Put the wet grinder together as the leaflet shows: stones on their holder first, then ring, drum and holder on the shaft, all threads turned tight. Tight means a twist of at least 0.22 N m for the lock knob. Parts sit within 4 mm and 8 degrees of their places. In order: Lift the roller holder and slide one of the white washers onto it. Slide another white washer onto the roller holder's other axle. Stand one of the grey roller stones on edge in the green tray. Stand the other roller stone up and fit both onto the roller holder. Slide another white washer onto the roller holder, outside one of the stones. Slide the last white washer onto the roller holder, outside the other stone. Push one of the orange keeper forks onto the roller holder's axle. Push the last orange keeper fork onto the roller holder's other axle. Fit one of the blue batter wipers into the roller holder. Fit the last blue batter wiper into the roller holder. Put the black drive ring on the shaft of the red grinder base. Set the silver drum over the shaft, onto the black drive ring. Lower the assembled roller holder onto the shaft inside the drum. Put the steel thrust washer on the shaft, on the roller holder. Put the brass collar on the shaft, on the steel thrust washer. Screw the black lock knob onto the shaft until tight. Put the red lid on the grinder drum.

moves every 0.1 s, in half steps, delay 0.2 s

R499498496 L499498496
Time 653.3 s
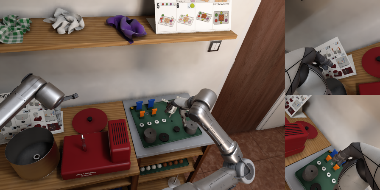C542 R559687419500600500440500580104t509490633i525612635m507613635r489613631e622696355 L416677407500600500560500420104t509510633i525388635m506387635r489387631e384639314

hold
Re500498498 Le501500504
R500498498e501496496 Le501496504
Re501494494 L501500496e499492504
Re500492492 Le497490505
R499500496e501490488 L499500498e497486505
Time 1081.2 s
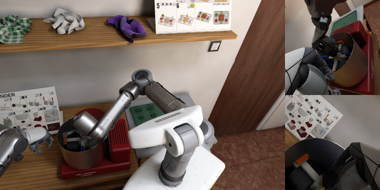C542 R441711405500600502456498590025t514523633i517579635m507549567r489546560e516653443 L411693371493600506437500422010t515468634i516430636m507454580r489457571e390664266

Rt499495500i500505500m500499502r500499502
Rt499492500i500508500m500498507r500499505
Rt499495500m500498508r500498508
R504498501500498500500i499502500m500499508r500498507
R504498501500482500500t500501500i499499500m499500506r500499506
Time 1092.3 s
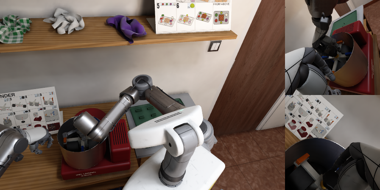C542 R441711405500600501456499590032t513517634i516584636m507547580r489543571e517660443 L411693371493600506437500422010t515468634i516430636m507454580r489457571e390664266

R504498501500452500500
R506498501500440500500
R505498503498434501500e560484532
R504498501498434501500
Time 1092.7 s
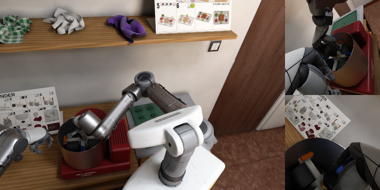C542 R441711405500600502435499576032t513518634i516584636m507547580r489543572e524656447 L411693371493600506437500422010t515468634i516430636m507454580r489457571e390664266

R504498501498432501500
R504498499498432501500
R504498501498432501500e547478518
R504496501498432501500
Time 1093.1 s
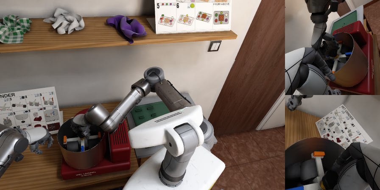C542 R441711405500600502406499535032t513518634i516584636m507547580r489543572e536653453 L411693371493600506437500422010t515468634i516430636m507454580r489457571e390664266

R504496501498438501500
R504496501498446501500
R502496500498460501500t501503500i500496500
R502496500t501504500i500495500
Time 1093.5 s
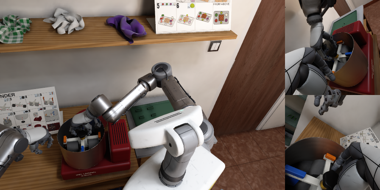C542 R441711405499600501401499489032t513518634i516584636m507547580r489543572e542646455 L411693371493600506437500422010t515468634i516430636m507454580r489457571e390664266

R504498501498496501500t501504500i500495500
Rt501504500i500494500
Rt501503500i500494500
Rt501504500i500499500
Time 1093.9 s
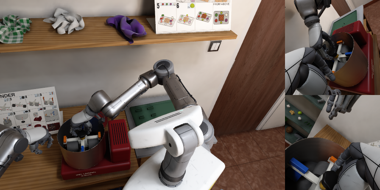C542 R441711406498600500403498476026t514521634i516579636m507547580r489543572e543645455 L411693371493600506437500422010t515468634i516430636m507454580r489457571e390664266

Rt500501500
Rt501516497i502482496m500500498r500501498
Rt503532490i505465488m500500496r500500497
Rt505544482i507454479r500500497
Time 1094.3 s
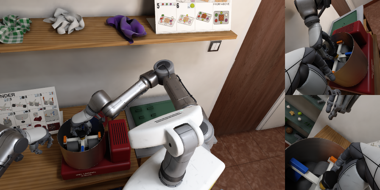C542 R441711406498600500403498476022t514524634i517577636m507547580r489543571e543645455 L411693371493600506437500422010t515468634i516430636m507454580r489457571e390664266

Rt505543482m500500497r500500497
Rt505544481i505455478m500500497r500500497
Rt505543481i506455478m500500497r500500497
Rt505543482i507454478m500500497r500500497
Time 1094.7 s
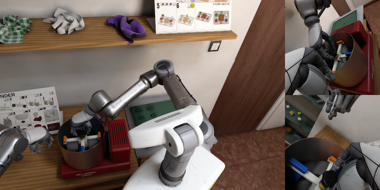C542 R441711406498600500403498476019t515526634i518576636m507547576r489544568e543645455 L411693371493600506437500422010t515468634i516430636m507454580r489457571e390664266

Rt505543482m500500497r500501497
Rt505542482m500500497r500501497
R502500499500504500500t505543481m500500497r500501497
R502500499500512500500t505543481m500500497
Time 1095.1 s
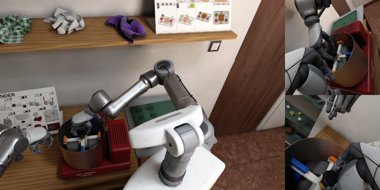C542 R441711406498600500403498476019t515526634i516576636m507547572r489544564e543645455 L411693371493600506437500422010t515468634i516430636m507454580r489457571e390664266

R502500499500520500500t505543481m500501498r500501498
R502500499500526500500t505543481m500501498
R502500499500528500500t505543482m500501499r500502499
R502500499502530500500t505543482
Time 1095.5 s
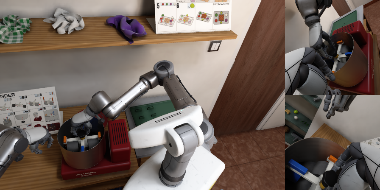C542 R441711406498600500401498485020t515526634i516576636m507548568r489545561e542647455 L411693371493600506437500422010t515468634i516430636m507454580r489457571e390664266

R502500499502530500500t505543482e483510496
R502500499500530500500t505543481
R502500499500528500500t505543481
R502500499500520500500t505543481
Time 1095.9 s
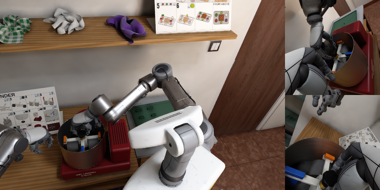C542 R441711406499600501400499508020t515526634i517576636m507548568r489547560e540650454 L411693371493600506437500422010t515468634i516430636m507454580r489457571e390664266

R502500499500514500500t505543481
R502500499500512500500t505543481
R502500499500512500500t505543481
R502500499500512500500t505543481
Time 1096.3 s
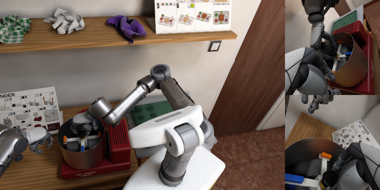C542 R441711405499600501402499519020t515526634i517576636m507548568r489547560e539651454 L411693371493600506437500422010t515468634i516430636m507454580r489457571e390664266

R502500499500516500500t505543481
R502500499500524500500t505543481
R502500499500526500500t505543482
R501500496500526500500t505543481
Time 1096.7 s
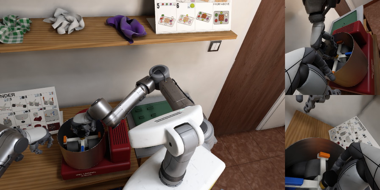C542 R441711406499600500404499529020t515526634i517576636m507548568r489547560e537653453 L411693371493600506437500422010t515468634i516430636m507454580r489457571e390664266

R503500497500522500500t505543481
R502498499500498500500t505543481
Rt505543481i506455478
Rt505543481i507455478
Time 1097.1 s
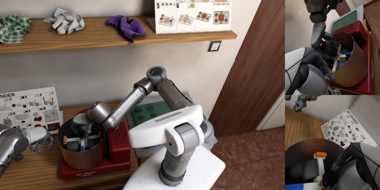C542 R441711405499600500408499539020t515526634i518576636m507548568r489547560e535653453 L411693371493600506437500422010t515468634i516430636m507454580r489457571e390664266

Rt505543481
R503498503t505543481
Rt503535488i505462485
Rt501514497i501485497
Rt500499500i500501500
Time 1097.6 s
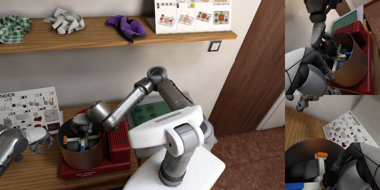C542 R441711405499600500406499535020t515526634i517576635m507548568r489547560e535653453 L411693371493600506437500422010t515468634i516430636m507454580r489457571e390664266

hold
Ri499501500
Rt500500499
Rt500498500i500502500
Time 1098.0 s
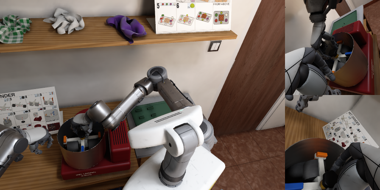C542 R441711405499600500407499536024t514524634i518578636m507548568r489547560e535653453 L411693371493600506437500422010t515468634i516430636m507454580r489457571e390664266

Rt499494499i500505499m500499503r500499503
Rt499491500i500510499m500499507r500499505
R502498499t499494500i499507500m500498508r500499506
Rt499498500i499502500m500499508r500499506
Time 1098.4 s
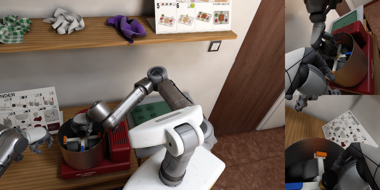C542 R441711406499600500407499536031t513518633i517584635m507547571r489546563e535653453 L411693371493600506437500422010t515468634i516430636m507454580r489457571e390664266

Rm500500505r500499505
Rt500501500i500497500m500501504r500498504
hold
R502496499r500499502
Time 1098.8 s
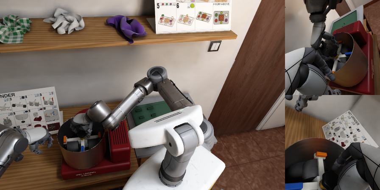C542 R441711406499600500407499536034t513516634i516585635m507547579r489544570e535653453 L411693371493600506437500422010t515468634i516430636m507454580r489457571e390664266

R502486499
R504472501
R505452505
R505434512500498500500
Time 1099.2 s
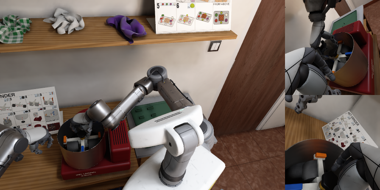C542 R441708405499600500407499536033t513516634i516584635m507547580r489543571e535652453 L411693371493600506437500422010t515468634i516430636m507454580r489457571e390664266

R506428526e519444505
R508436543500498500500e531450508
R508454566500498500500e545464511
R509478587500498500500
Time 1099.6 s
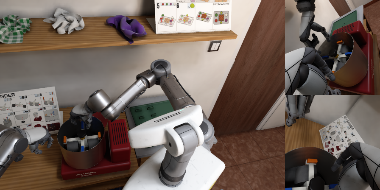C542 R441694411499600501406498535033t513516634i516584635m507547580r489543571e540641454 L411693371493600506437500422010t515468634i516430636m507454580r489457571e390664266

R505504600500498500500
R503520608500496500500
R501538608500496500500
R498550605500494500500
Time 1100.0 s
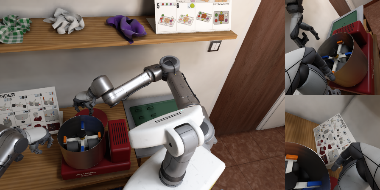C542 R442694432499600500405499532033t513516634i516584635m507547580r489543571e550640457 L411693371493600506437500422010t515468634i516430636m507454580r489457571e390664266

R495562600500492500500e513530505
R492570595501490502500e502532500
R490578586501490502500
R488586579500488500500
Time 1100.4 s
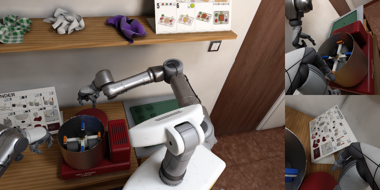C542 R440709456500600500403500526033t513516634i516584635m507547580r489543571e554645458 L411694371493600506437500422010t515468634i516430636m507454580r489457571e390663266

R484584572502486500500
R484592562501486502500
R485598550501488502500
R485604542502488500500e447560480
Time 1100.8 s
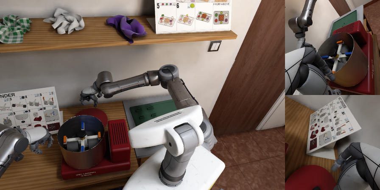C542 R437728471500600499401500516033t513516634i516584635m507547580r489543571e548655456 L411693371493600506437500422010t515468634i516430636m507454580r489457571e390664266

R486604530502490500500e446558476
R489598518501494502500e453562476
R494580507502496500500e463554476
R498554501e472540480
